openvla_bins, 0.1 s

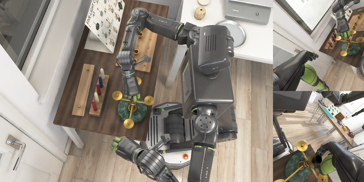R -14 16 1326, -6 40 92, 29 88 -37, 23, tips 15 29 123, 24 67 125, 6 67 125, -10 40 64, -21 39 58. L -28 235 1043, -5 41 91, 76 61 -23, 96, tips 15 12 123, 21 -106 124, 4 -106 125, -13 -107 122, -28 -104 102. Base. Camera 1448, 5 -41 -91

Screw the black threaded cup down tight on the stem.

128 128 128 126 142 160 22 128 128 128 128 127 128 128 127 128 128 128 127 128 128 128 128 128 128 128 128 128 255 128 128 128 128 128 128 128 128 128 128 128 128 128 128 128 128 128 128
